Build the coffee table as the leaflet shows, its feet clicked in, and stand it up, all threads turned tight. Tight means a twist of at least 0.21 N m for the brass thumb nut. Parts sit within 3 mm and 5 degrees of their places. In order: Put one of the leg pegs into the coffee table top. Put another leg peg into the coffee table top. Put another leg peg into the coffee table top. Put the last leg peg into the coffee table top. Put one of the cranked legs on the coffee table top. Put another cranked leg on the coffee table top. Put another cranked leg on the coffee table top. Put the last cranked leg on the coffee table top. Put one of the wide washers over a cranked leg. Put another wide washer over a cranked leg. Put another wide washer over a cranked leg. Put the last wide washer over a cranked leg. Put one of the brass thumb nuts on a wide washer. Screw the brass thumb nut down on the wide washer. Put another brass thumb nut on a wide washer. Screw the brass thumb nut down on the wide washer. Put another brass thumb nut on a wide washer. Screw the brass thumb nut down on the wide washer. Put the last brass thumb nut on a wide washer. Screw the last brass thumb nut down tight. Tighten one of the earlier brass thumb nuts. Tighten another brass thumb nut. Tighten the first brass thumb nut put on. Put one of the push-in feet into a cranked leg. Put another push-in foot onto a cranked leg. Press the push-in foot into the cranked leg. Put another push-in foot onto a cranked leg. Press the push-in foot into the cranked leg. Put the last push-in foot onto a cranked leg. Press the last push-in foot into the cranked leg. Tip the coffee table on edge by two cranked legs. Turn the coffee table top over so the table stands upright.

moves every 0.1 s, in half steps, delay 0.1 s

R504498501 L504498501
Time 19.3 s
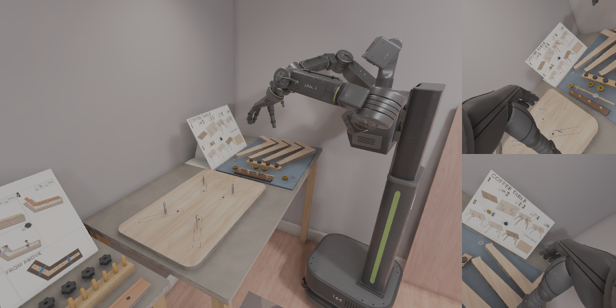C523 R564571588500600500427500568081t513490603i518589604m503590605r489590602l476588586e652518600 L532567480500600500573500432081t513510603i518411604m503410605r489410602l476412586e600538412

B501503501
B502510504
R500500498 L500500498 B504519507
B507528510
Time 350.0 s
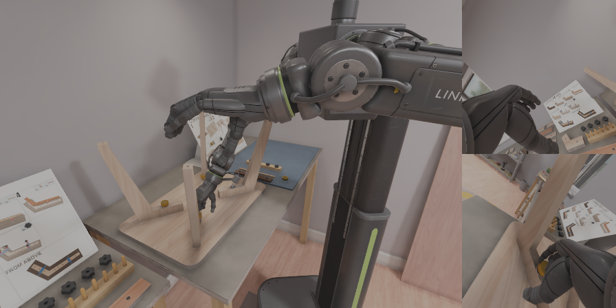C523 R476633429500600500423500436034t512510605i513575605m505537562r492533555l482533550e516562507 L487532334450585513582552478067t512501605i517421606m503421605r489421602l477420590e598518310

R482504496i499497500
R484504499i499496500
R485504503i500495500
R485504505i501495501
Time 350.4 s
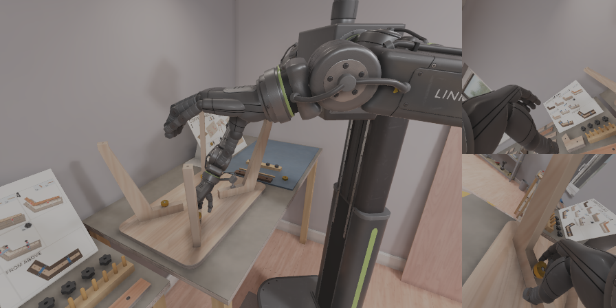C523 R473633429500600500423500436033t512509605i511573605m505537562r492533555l482533550e515561506 L487532334450585513582552478067t512501605i517421606m503421605r489421602l477420590e598518310

R484504507
R486504509i500496500
R487504512i500496500
R489506514i500495500
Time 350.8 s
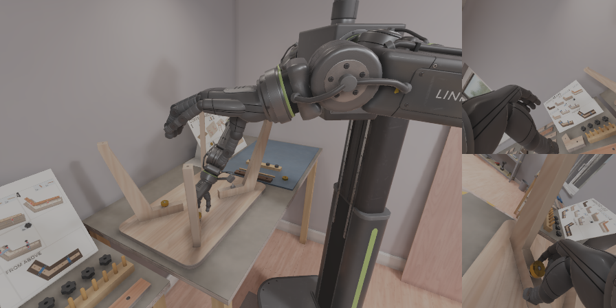C523 R471633430500600500423500436032t512509605i513571606m505537562r492533555l482533550e514561506 L487532334450585513582552478067t512501605i517421606m503421605r489421602l477420590e598518310

R491506514i500495500
R495506513
R497504514i499494499
R499504514e503490531
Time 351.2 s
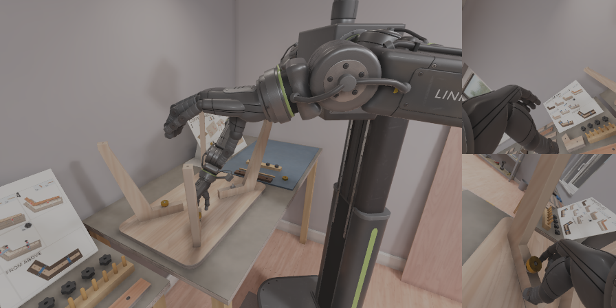C523 R470633433500600500423500436032t512510605i513571605m505537562r492533555l482533550e514560508 L487532334450585513582552478067t512501605i517421606m503421605r489421602l477420590e598518310

R501504513i500493499
R506504511
R508504510i501494500
R510504508i501494500
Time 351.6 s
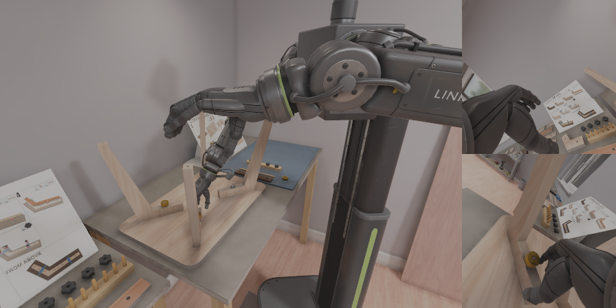C523 R471633435500600500423500436031t512510605i512569605m505537562r492533555l482533550e514559510 L487532334450585513582552478067t512501605i517421606m503421605r489421602l477420590e598518310

R510504508
R513506505
R514506503
R515504499i502496500
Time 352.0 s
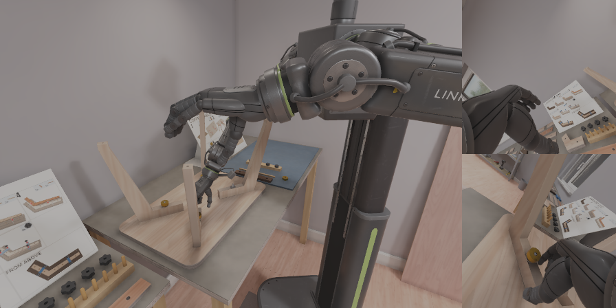C523 R473633437500600500423500436030t512510605i512567605m505537562r492533555l482533550e515559512 L487532334450585513582552478067t512501605i517421606m503421605r489421602l477420590e598518310

R513504497
R513504495i502498501
R514504493
R512506490i501501501
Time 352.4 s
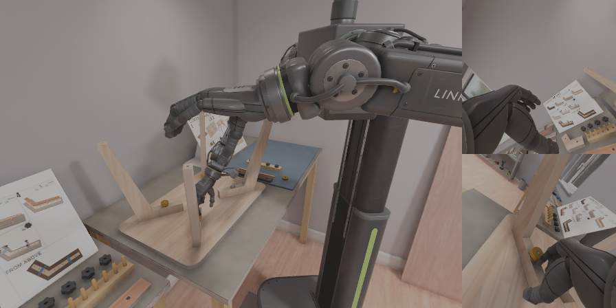C523 R475633437500600500423500436028t512510605i513564606m505537562r492533555l482533550e516560513 L487532334450585513582552478067t512501605i517421606m503421605r489421602l477420590e598518310

R513506488i501502500
R511506488i501504500
R509504486
R506504483i500505500
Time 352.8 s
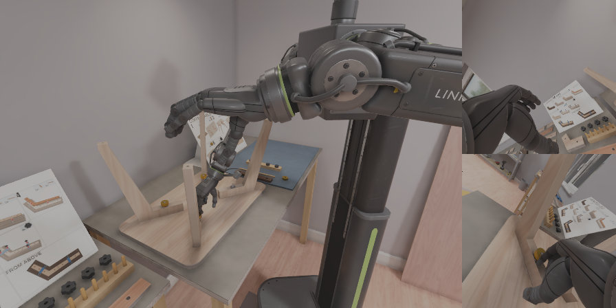C523 R477633436500600500423500436028t512510605i513564605m505537562r492533555l482533550e517561513 L487532334450585513582552478067t512501605i517421606m503421605r489421602l477420590e598518310

R504504480i500506500
R504504480i500507500
R500504482i500508500
R498504481i500509500
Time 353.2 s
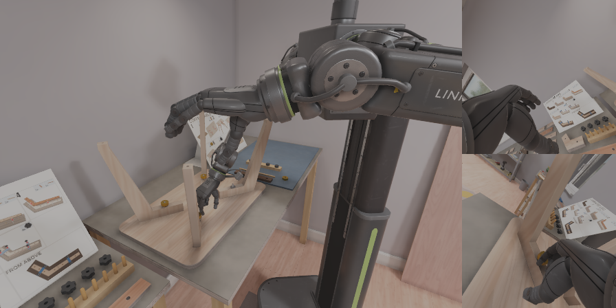C523 R479633434500600500423500436029t512510605i513565605m505537562r492533555l482533550e517561512 L487532334450585513582552478067t512501605i517421606m503421605r489421602l477420590e598518310

R494506482
R492506482i499509500
R490504481i499510500
R487504483i499510499
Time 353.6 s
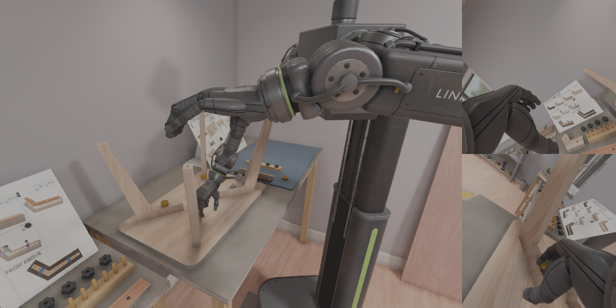C523 R479633431500600500423500436029t512510605i514566606m505537562r492533555l482533550e517562510 L487532334449585513582552478067t512501605i517421606m503421605r489421602l477420590e598518310

R485504486i498509499
R484504490
R484502490
R481502492i498503500
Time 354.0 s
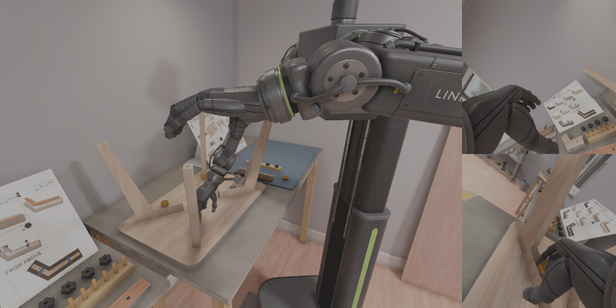C523 R477633429500600500423500436032t512510605i513573605m505537562r492533555l482533550e516562508 L487532334450585513582552478067t512501605i517421606m503421605r489421602l477420590e598518310

R480504496
R480504498i499499500
R482504498i500496500
R484504497i501494500
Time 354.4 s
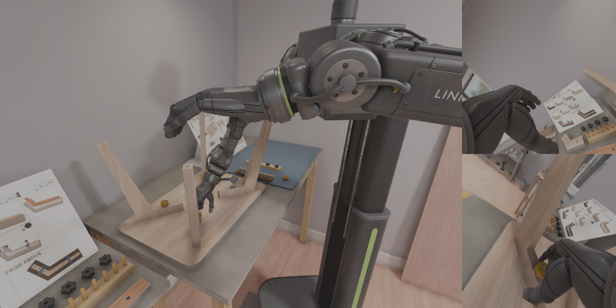C523 R474633429500600500423500436034t512509605i512574605m505537562r492533555l482533550e515562506 L487532334450585513582552478067t512501605i517421606m503421605r489421602l477420590e598518310

R484504497i501495500
R484504497i501496500
R482504498i500497500
R482504498
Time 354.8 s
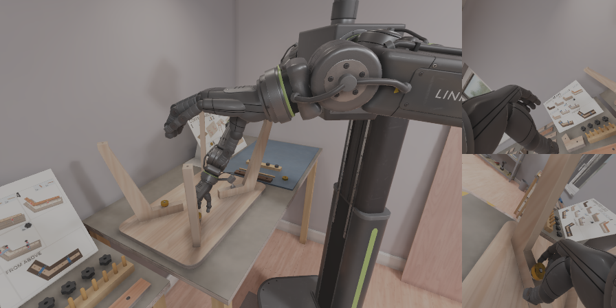C523 R472633429500600500423500436031t512509605i513569605m505537562r492533555l482533550e514561506 L487532334450585513582552478067t512501605i517421606m503421605r489421602l477420590e598518310

R484504499
R488504497
Ri500501500
hold
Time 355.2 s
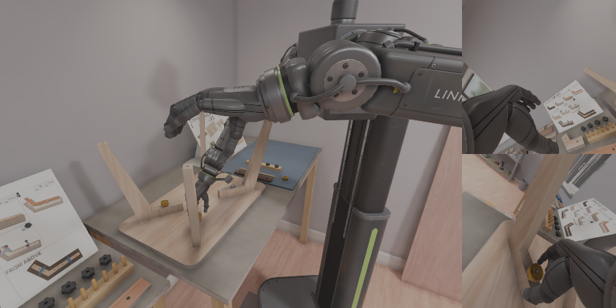C523 R470633429500600500423500436030t512510605i513568605m505537562r492533555l482533550e513560505 L487532334450585513582552478067t512501605i517421606m503421605r489421602l477420590e598518310

hold
R498506500
R499506504
R498506508
R500504510
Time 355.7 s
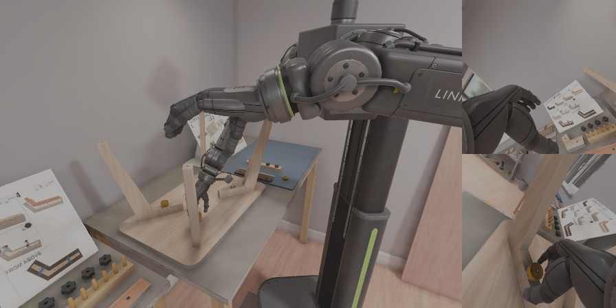C523 R470633429500600500423500436031t512510605i513569605m505537562r492533555l482533550e513560505 L487532334450585513582552478067t512501605i517421606m503421605r489421602l477420590e598518310

R499504512e503490531
R499504512
R499504512
R499504512
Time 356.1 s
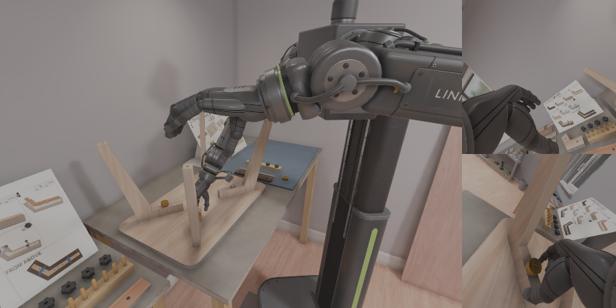C523 R470633432500600500423500436032t512510605i513571605m505537562r492533555l482533550e513559507 L487532334450585513582552478067t512501605i517421606m503421605r489421602l477420590e598518310

R499504514i500497501
R499506514
R501506513i500494500
R506504510i500494500
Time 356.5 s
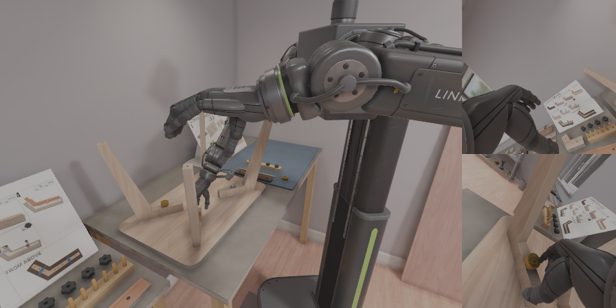C523 R470633434500600500423500436032t512510605i512571606m505537562r492533555l482533550e514559509 L487532334450585513582552478067t512501605i517421606m503421605r489421602l477420590e598518310

R509504508
R509504508i501495500
R509504506
R511504504
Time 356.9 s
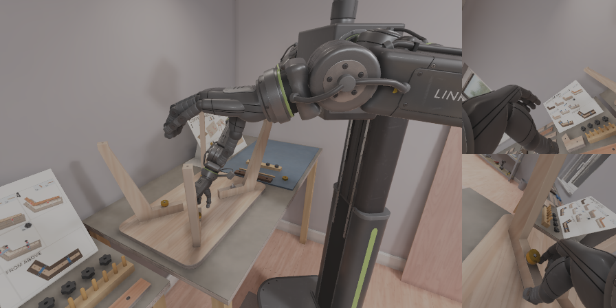C523 R472633436500600500423500436031t512510605i511570606m505537562r492533555l482533550e515559511 L487532334450585513582552478067t512501605i517421606m503421605r489421602l477420590e598518310

R512504501i502494499
R513504499
R513504497
R514504493i502498500
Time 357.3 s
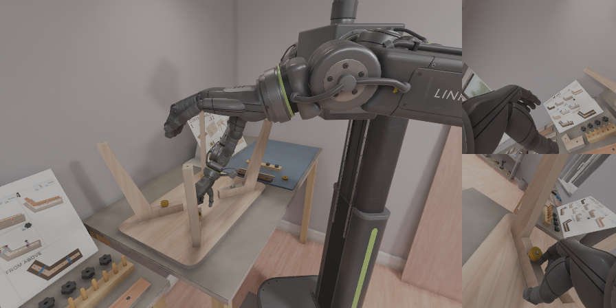C523 R474633437500600500423500436029t512510605i512566605m505537562r492533555l482533550e516559513 L487532334450585513582552478067t512501605i517421606m503421605r489421602l477420590e598518310

R512504490
R510504490i501501501
R511504488i501503501
R509504488i501504501
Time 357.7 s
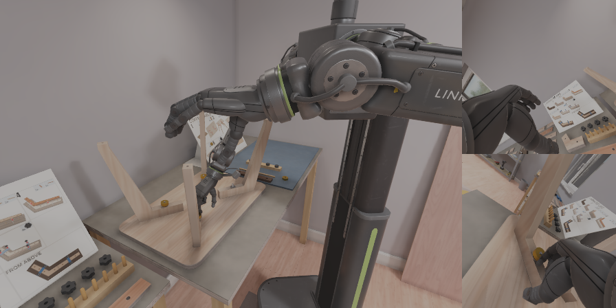C523 R477633437500600500423500436028t512510605i513564605m505537562r492533555l482533550e517560513 L487532334450585513582552478067t512501605i517421606m503421605r489421602l477420590e598518310

R505504485i501504501
R502504482i500505500
R502504480
R500504480i500506500
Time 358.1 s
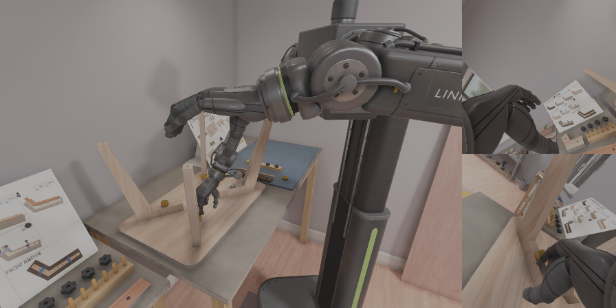C523 R478633435500600500423500436028t512510605i513564605m505537562r492533555l482533550e518561513 L487532334450585513582552478067t512501605i517421606m503421605r489421602l477420590e598518310

R498504481i500507500
R494504480i500508500
R492504482i500509500
R490504481
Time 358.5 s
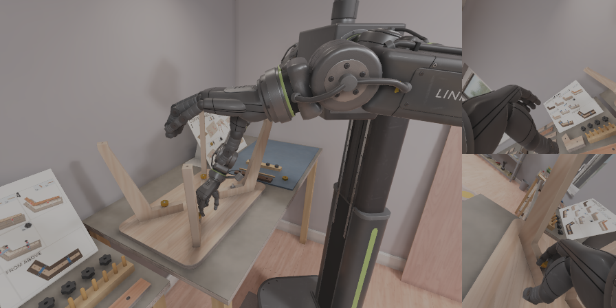C523 R479633432500600500423500436028t512510605i513564605m505537562r492533555l482533550e517562511 L487532334450585513582552478067t512501605i517421606m503421605r489421602l477420590e598518310

R487504483i499510500
R485504484i499510500
R484504488
R484502490
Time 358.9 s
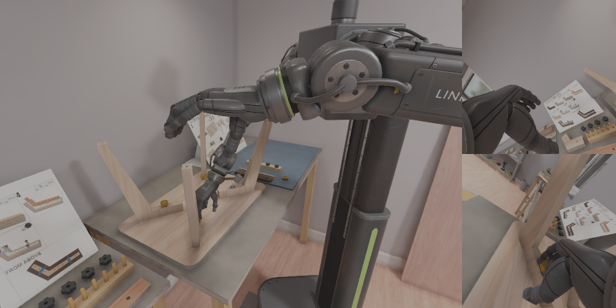C523 R478633430500600500423500436032t512510605i514571606m505537562r492533555l482533550e517562508 L487532334450585513582552478067t512501605i517421606m503421605r489421602l477420590e598518310

R481502492i498504499
R481504494i498501499
R482504496
R482504496i499497500
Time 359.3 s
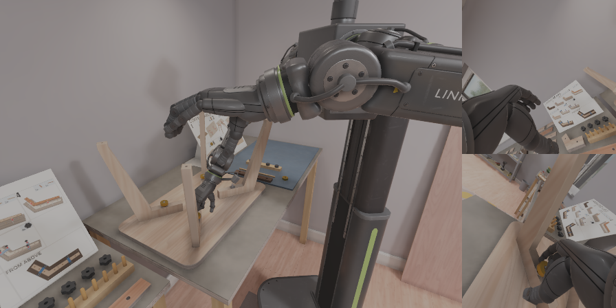C523 R475633429500600500423500436033t512510605i512574605m505537562r492533555l482533550e516562507 L487532334450585513582552478067t512501605i517421606m503421605r489421602l477420590e598518310

R482504500i499497500
R483504502i499497500
R482504506i499497500
R482506508
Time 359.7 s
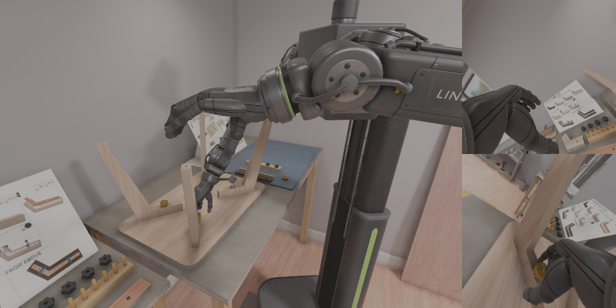C523 R473633429500600500424500436032t512509605i513572605m505537562r492533555l482533550e515561506 L487532334449585513582552478067t512501605i517421606m503421605r489421602l477420590e598518310

R486506509i499496500
R490504510i500496500
R491504512i500495500
R491504512i500494500
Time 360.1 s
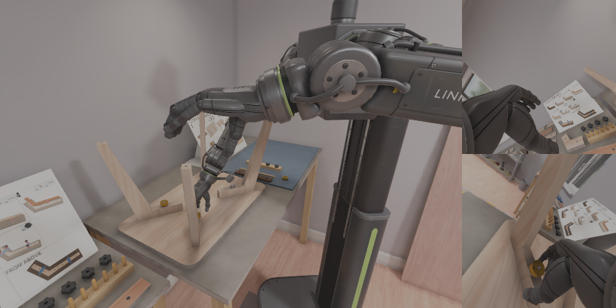C523 R471633431500600500423500436033t512509605i513572605m505537562r492533555l482533550e514560507 L487532334450585513582552478067t512501605i517421606m503421605r489421602l477420590e598518310

R493506515e501490531
R497506516i499492500
R498504518
R503504515i500491500
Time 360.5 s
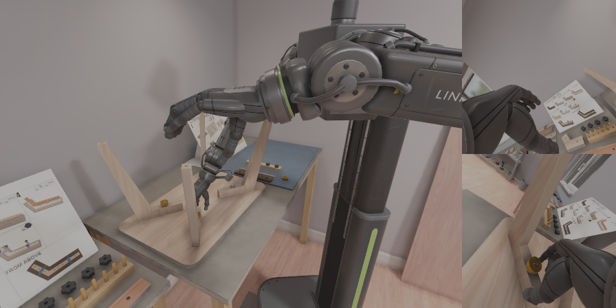C523 R470633433500600500423500436032t512509605i512572605m505537562r492533555l482533550e513559508 L487532334450585513582552478067t512501605i517421606m503421605r489421602l477420590e598518310

R506504511i501491500
R510506508
R510506508
R512506509i502490500
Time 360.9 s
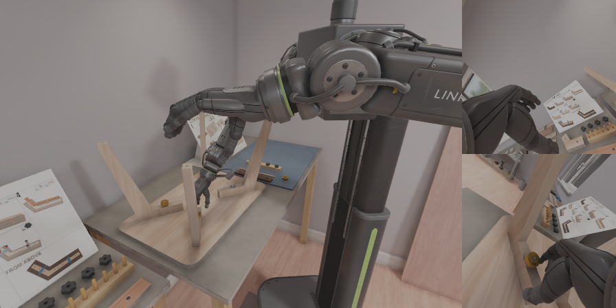C523 R471633435500600500423500436031t512509605i511570605m505537562r492533555l482533550e514559511 L487532334450585513582552478067t512501605i517421606m503421605r489421602l477420590e598519310

R513504505
R514504501
R515504497i502494499
R517504496i502494499
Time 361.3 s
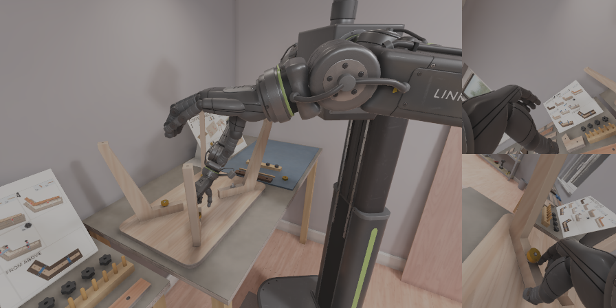C523 R473633437500600500423500436030t512509605i511567605m505537562r492533555l482533550e515559513 L487532334450585513582552478067t512501605i517421606m503421605r489421602l477420590e598519310

R518504494
R514504493i501501500
R512506490i501503501
R511504488i501504501
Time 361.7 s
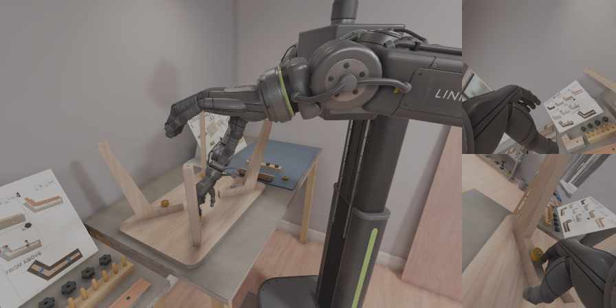C523 R476633437500600500423500436027t512510605i513562604m505537562r492533555l482533550e517560514 L487532334449585513582552478067t512501605i517421606m503421605r489421602l477420590e598519310

R511504486i501505501
R507504485i501506501
R505504485i500507501
R504504482i500508500
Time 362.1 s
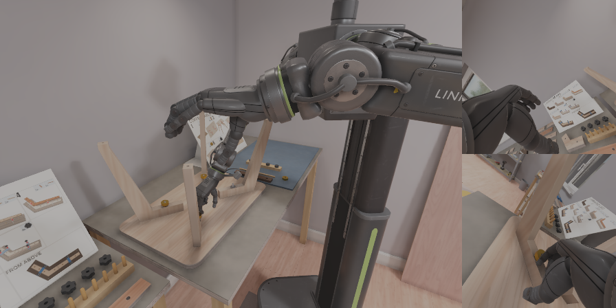C523 R478633435500600500423500436028t512510605i513563606m505537562r492533555l482533550e517561513 L487532334450585513582552478067t512501605i517421606m503421605r489421602l477420590e598519310

R504506480i500508500
R503506478i500509500
R498506479i500511500
R494504482
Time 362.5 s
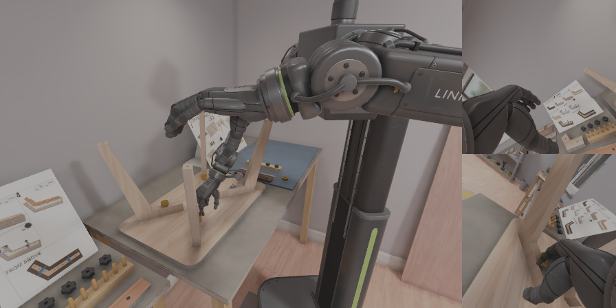C523 R479633433500600500423500436029t512510605i514566606m505537562r492533555l482533550e517562511 L487532334450585513582552478067t512501605i517421606m503421605r489421602l477420590e598519310

R491504484i499510500
R489502483i499510499
R487502483i499511499
R483504484
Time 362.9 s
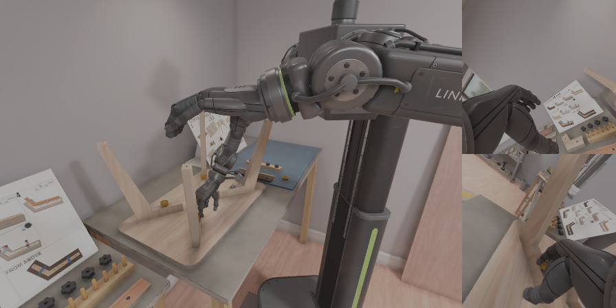C523 R478633431500600500423500436031t512510605i514569605m505537562r492533555l482533550e517562509 L487532334449585513582552478067t512501605i517421606m503421605r489421602l477420590e598518310

R483504486
R484504488i498504500
R483504492i498503500
R484504497i499498500
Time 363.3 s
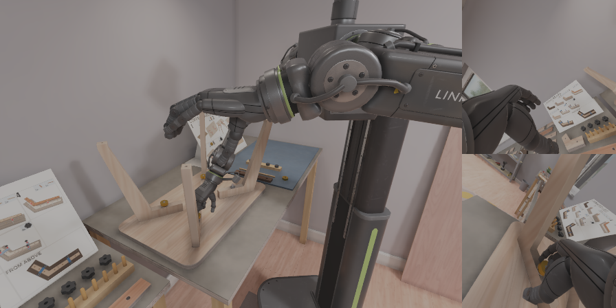C523 R476633429500600500423500436035t512509605i512577605m505537562r492533555l482533550e516562507 L487532334450585513582552478067t512501605i517421606m503421605r489421602l477420590e598518310

R484504497i500493500
R484504497
R482504498i500494501
R482504500i500495501
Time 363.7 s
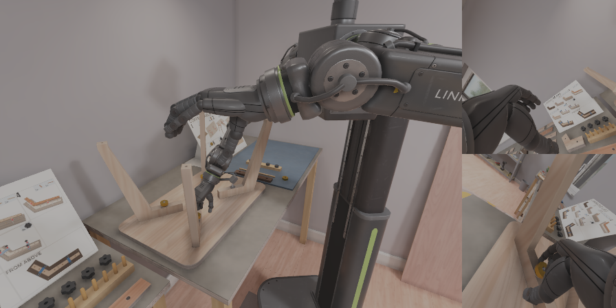C523 R474633428500600500423500436032t512509605i513571605m505537562r492533555l482533550e515562506 L487532334450585513582552478067t512501605i517421606m503421605r489421602l477420590e598519310

R482504500i500496500
R482506500
R480506500i499498499
R482504500
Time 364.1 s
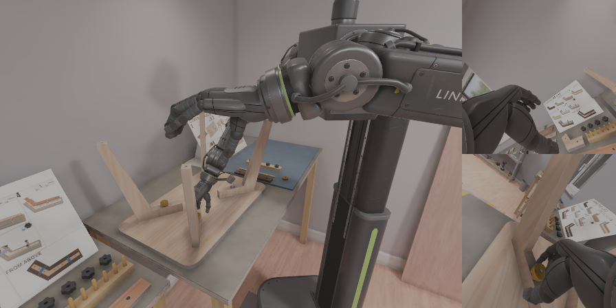C523 R471633428500600500424500436030t512510605i514568605m505537562r492533555l482533550e514561505 L487532334450585513582552478067t512501605i517421606m503421605r489421602l477420590e598518310

hold
Ri499501500
R497504497
hold
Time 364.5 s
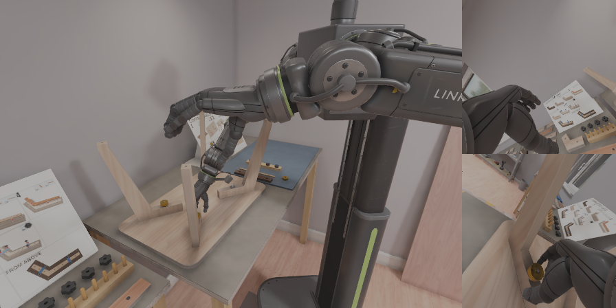C523 R470633429500600500423500436030t512510605i512567605m505537562r492533555l482533550e513561505 L487532334450585513582552478067t512501605i517421606m503421605r489421602l477420590e598519310

Ri500501500
Rt500501500i500499500
R495494495t501502500i501498500e497488522
R491476494t501507500i501493500m500500499r500501499l501500499
R496458501500498498500t500503500i500499500m501500500r500501500l501500500
